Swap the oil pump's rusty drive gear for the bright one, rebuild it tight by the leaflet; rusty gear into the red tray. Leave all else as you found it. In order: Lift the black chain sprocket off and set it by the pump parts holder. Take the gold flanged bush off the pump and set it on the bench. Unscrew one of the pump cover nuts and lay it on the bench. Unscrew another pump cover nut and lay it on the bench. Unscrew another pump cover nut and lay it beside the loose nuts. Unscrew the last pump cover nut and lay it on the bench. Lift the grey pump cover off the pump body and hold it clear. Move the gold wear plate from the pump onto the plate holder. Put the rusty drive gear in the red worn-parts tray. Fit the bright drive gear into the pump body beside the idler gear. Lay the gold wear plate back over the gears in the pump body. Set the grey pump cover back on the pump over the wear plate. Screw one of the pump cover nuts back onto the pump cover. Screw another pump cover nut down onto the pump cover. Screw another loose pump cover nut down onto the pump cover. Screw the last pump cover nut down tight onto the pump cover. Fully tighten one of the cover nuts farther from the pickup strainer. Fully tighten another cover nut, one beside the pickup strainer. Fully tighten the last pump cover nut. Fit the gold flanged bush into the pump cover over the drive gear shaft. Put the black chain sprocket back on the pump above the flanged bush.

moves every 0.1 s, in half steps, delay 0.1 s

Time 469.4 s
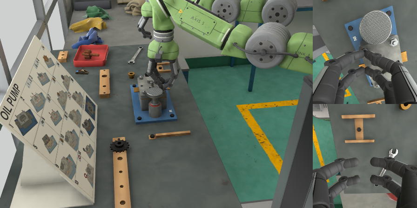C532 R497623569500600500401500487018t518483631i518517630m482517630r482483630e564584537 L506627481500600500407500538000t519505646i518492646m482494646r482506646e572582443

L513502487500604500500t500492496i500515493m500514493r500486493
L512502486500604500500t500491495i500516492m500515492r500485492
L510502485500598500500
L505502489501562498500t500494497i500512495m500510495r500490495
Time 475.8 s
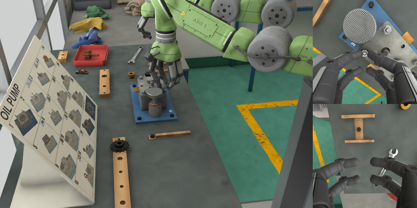C532 R497623569500600500401500487018t518483631i518517630m482517630r482483630e564584537 L507628480500600500414500550007t518510647i518488646m482490647r482510647e572582443

L494500501500442500500t500499500i500501500m500501500r500499500
L502500497500488500500t500492497i500511496m500510495r500490495
L509500494502542501500t500491496i500513495m500512494r500488494
L514500493502582501500t500493497i500509497m500509496r500491496
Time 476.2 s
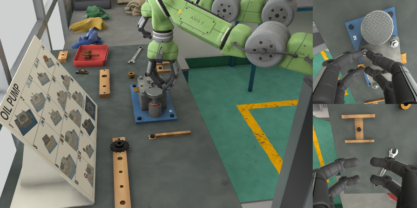C532 R497623569500600500401500487018t518483631i518517630m482517630r482483630e564584537 L506628481500600500403500523000t518506646i518491646m482494646r482506646e572581443

L517502490500600500500i500509497m500510496r500490496
L515502488500604500500t500494497i500510496m500511495r500489495
L512502486500604500500i500511495m500512494r500488494
L510502485500598500500t500493497
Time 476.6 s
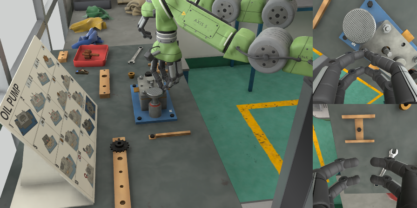C532 R497623569500600500401500487018t518483631i518517630m482517630r482483630e564584537 L508628479500600500441500581000t518506646i518492646m482494646r482506646e574586442

L507500490500562500500t500496498i500508497m500508496r500492496
L502500497500514500500t501502500i500501499m500500499r500500499
L499500504500460500500t501506501i500497501m500494501r500506501
L496498509500420500500t501507501i500496501r500506501
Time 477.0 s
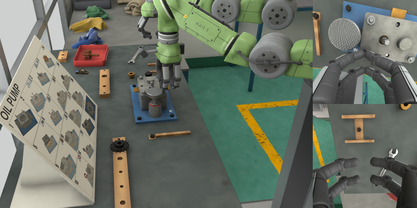C532 R497623569500600500401500487018t518483631i518517630m482517630r482483630e564584537 L509628478500600500468500595000t518506645i518492645m482493646r482506646e574586442

L493498510500402500500t500507502
L492500509500398500500t500499501i500501501m500503500r500497500
L488500507502398501500t500495500i500504500m500505500r500495500
L489500505502404501500i500502500
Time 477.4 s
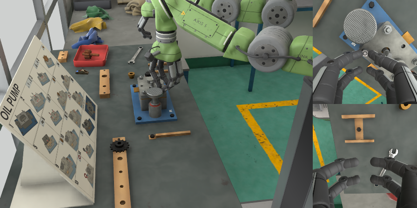C532 R497623569500600500401500487018t518483631i518517630m482517630r482483630e564584537 L507628480500600500414500550007t519512647i518489647m482490647r482510647e573581443

L494500501500440500500t500498499i500502499m500501499r500499499
L500500500500478500500t500494497i500509496m500507496r500492496
Lt500493497i500511496m500509496r500491496
Lt500493497i500511496m500510496r500490496
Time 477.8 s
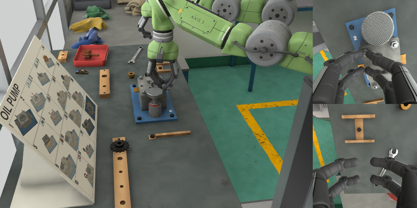C532 R497623569500600500401500487018t518483631i518517630m482517630r482483630e564584537 L505628481500600500401500516001t519508646i518491646m482493646r482507646e572579444

Lt500494498i500511496m500511496r500490496
L502502497502504501500t500493497i500512495m500512495r500488495
L502502497500512500500t500492496i500514494m500513494r500487494
L508502496500546500500t500491496i500515493m500514493r500486493
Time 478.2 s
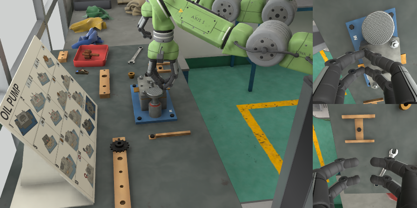C532 R497623569500600500401500487018t518483631i518517630m482517630r482483630e564584537 L506628481500600500402500518000t519506646i518492646m482494646r482506646e572580444

L513502492500582500500t500490495i500516492m500515492r500485492
L515502488500600500500i500518492m500516492r500483492
L513502487500604500500t500489494i500519491m500517491r500482491
L510502485500604500500t500488494i500520490m500519490r500481490
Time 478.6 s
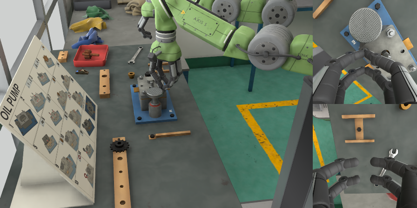C532 R497623569500600500401500487018t518483631i518517630m482517630r482483630e564584537 L508628480500600500427500568000t519506646i518492646m482495646r482505646e574584443

L508502484500598500500
L505502489500560500500t500492496i500515493m500513493r500487493
L502500497501514498500t500500499i500504498m500502498r500498498
L499500504501462498500t500505501i500497501m500494501r500506501
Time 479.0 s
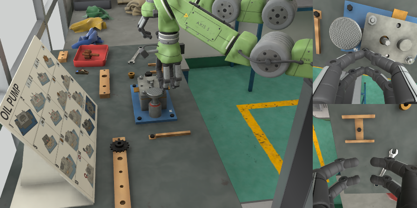C532 R497623569500600500401500487018t518483631i518517630m482517630r482483630e564584537 L509628478499600500472500596000t519506646i518492646m482495646r482505646e575586442

L496500509500420500500t500506501i500495501m500494501r500506501
L492500512500402500500t500506501i500495501
L490500510500398500500t500499501i500501501m500502501r500498501
L490498508502398501500t500498500i500502500m500504500r500495500
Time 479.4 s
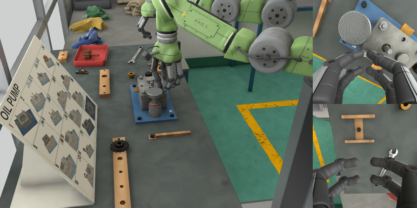C532 R497623569500600500401500487018t518483631i518517630m482517630r482483630e564584537 L507628480500600500425500566007t519512646i518489647m482489646r482511647e573582443

L491500503502406501500t499500500i500501500m500505500
L494500501500442500500t500498499i500503499m500502499r500498499
L501502498500488500500t500493497i500510496m500508496r500492496
L508500496502540501500
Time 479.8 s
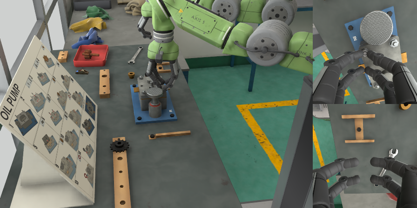C532 R497623569500600500401500487018t518483631i518517630m482517630r482483630e564584537 L506628481500600500402500519004t518510647i518490647m482493647r482507647e572579444

L514500493502582501500r500492496
L516502491500600500500t500496498i500509496m500508496r500491496
L513502487500604500500t500495498i500511496m500510496r500490496
L512502486500606500500t500494498i500512495m500511495r500489495
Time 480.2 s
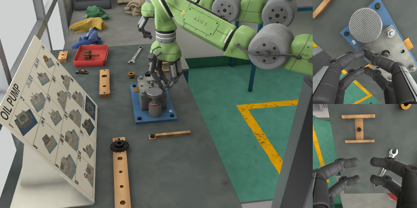C532 R497623569500600500401500487018t518483631i518517630m482517630r482483630e564584537 L508628480500600500421500561000t519506645i518492646m482494646r482506646e573582443

L510502485500598500500
L507500490500560500500t500497498i500509496m500507496r500493496
L502500497500514500500t500502500i500501499m500500499r500501499
L499500504500462500500t500505501i500496500m500495501r500506501
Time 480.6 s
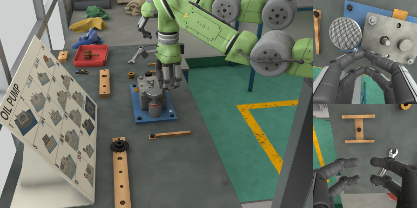C532 R497623569500600500401500487018t518483631i518517630m482517630r482483630e564584537 L509628478500600500472500596000t519506645i518492646m482494645r482506646e575586442

L496498509500420500500t500506501m500494501r500506501
L492498512500402500500t500506502i500495501
L490498510500398500500t500499501i500501501m500502501r500498501
L490500508502398501500t500496500i500504500r500496500
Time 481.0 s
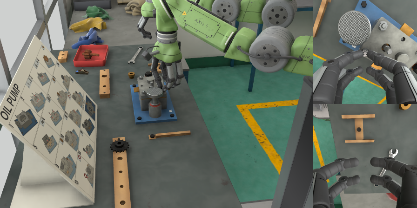C532 R497623569500600500401500487018t518483631i518517630m482517630r482483630e564584537 L508628480500600499425500566008t519512647i518488646m482489646r482511646e573581443

L491500503502406501500t500494500i500502500m500505500r500495500
L496502499502442501500t500495500i500499500m500505500r500495500
L501502498500488500500t500493497i500511496m500510496r500490496
L509502497500540500500t500492496i500513495m500512494r500488494
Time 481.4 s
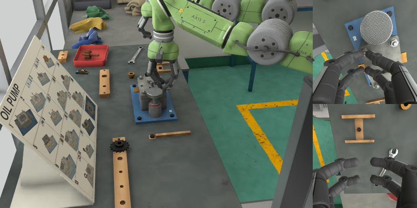C532 R497623569500600500401500487018t518483631i518517630m482517630r482483630e564584537 L506628481500600500402500519001t519507647i518490647m482493647r482507647e572579443

L514502493500582500500t500493496i500515494m500513493r500487493
L517502490500602500500t500492496i500515494m500514493r500486493
L515502488500606500500t500491496i500516493m500515493r500485493
L512502486500606500500t500490495i500517492m500516492r500484492
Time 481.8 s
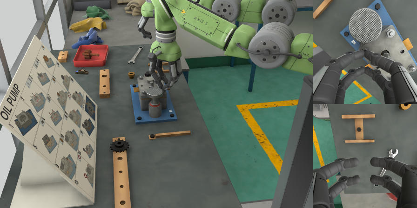C532 R497623569500600500401500487018t518483631i518517630m482517630r482483630e564584537 L508628480499600500427500568000t519506646i518492646m482494646r482505646e574582442

L510502485501598498500
L507502490501560498500t500493497i500512495m500511495r500489495
L502500497500514500500t500501499i500503498m500501498r500499498
L499500504500462500500t500506500i500497500m500494500r500506500
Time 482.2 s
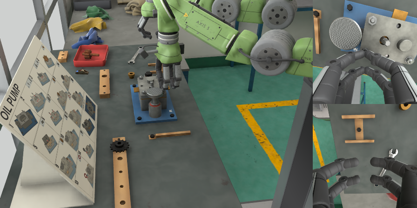C532 R497623569500600500401500487018t518483631i518517630m482517630r482483630e564584537 L509628478500600500471500596000t519506646i518492646m482494646r482505646e575585442

L496500509500422500500i500495500
L492500512500404500500t500505501i500495501m500495501r500505501
L492500509500400500500t500499501i500501501m500502501r500499501
L491498506502398501500t500496501i500503501r500496501
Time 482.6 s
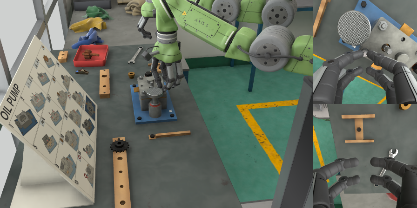C532 R497623569500600500401500487018t518483631i518517630m482517630r482483630e564584537 L508628480500600500431500573006t518511646i518489646m482489646r482511646e574582443

L491500503502404501500i500499500m500505500
L494500501500438500500t500500499m500505500r500495500
Lt500493497i500511496m500509496r500491496
Lt500492497i500513496m500510496r500490496
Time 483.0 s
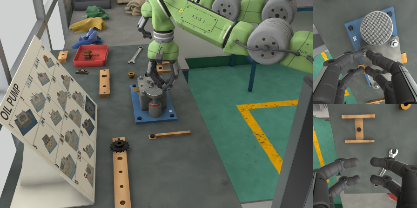C532 R497623569500600500401500487018t518483631i518517630m482517630r482483630e564584537 L505628481500600500402500518004t518509647i518489647m482493647r482507647e572578443

Lm500509495r500491495
Lt500494498i500511496m500510495r500490495
L501502498502502501500t500493496i500512494m500511494r500489494
L504502498502512501500t500492496i500514494m500513494r500487494
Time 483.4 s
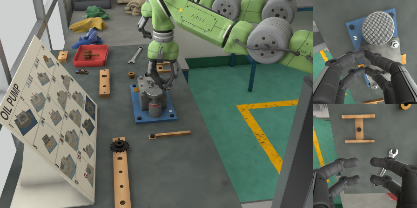C532 R497623569500600500401500487018t518483631i518517630m482517630r482483630e564584537 L506628481500600500401500516000t518506646i518492646m482494646r482506646e572578443

L508502496500546500500t500491496i500515493m500514493r500486493
L514502493500582500500t500490495i500516492m500515492r500485492
L514502490500600500500i500517492m500516492r500484492
L513502487500604500500t500489494i500519491m500517491r500483491
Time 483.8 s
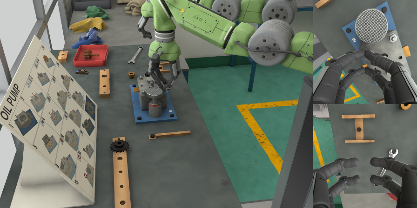C532 R497623569500600500401500487018t518483631i518517630m482517630r482483630e564584537 L507628480499600500415500553000t519506646i518492646m482495646r482506646e574581443

L512502486500606500500t500488494i500520490m500518490r500482490
L508502484500598500500m500519490r500481490
L505502489501560498500t500492496i500515493m500513493r500487493
L502500497501514498500t500500499i500504498m500502498r500498498
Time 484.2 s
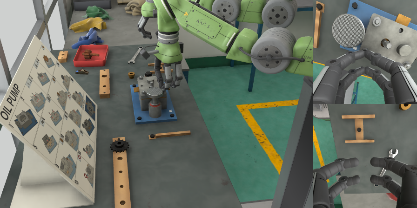C532 R497623569500600500401500487018t518483631i518517630m482517630r482483630e564584537 L509628478499600500469500595000t519506646i518492646m482495646r482505646e575585441

L499500504500462500500t500506500i500497500m500494500r500506500
L496500509500422500500t500506501i500495501m500494501r500506501
L492500512500402500500i500495501
L490500510500398500500t500499501i500501501m500501501r500499501
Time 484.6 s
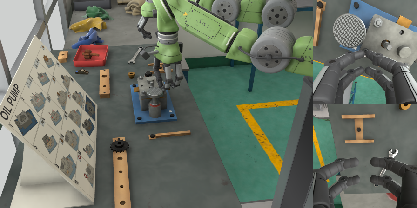C532 R497623569500600500401500487018t518483631i518517630m482517630r482483630e564584537 L508628479500600500439500579004t519511646i518490646m482490646r482510646e574581442

L490500508500398500500t500495500i500504500m500504500r500496500
L491500503502404501500i500501500m500505500r500495500
L494502501502442501500t500499500m500505500r500495500
L501502498502488501500t500495498i500509497m500507497r500493497
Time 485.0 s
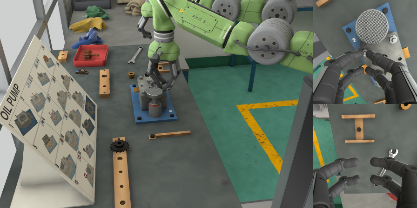C532 R497623569500600500401500487018t518483631i518517630m482517630r482483630e564584537 L506628481500600500403500526002t519508647i518490647m482492646r482508647e572578443

L509502497500542500500t500487493i500521490m500518490r500481490
L514502493500582500500t500479489i500531483m500528482r500471482
L517502490500602500500t500479488i500532481m500529481r500470481
L513502487500604500500
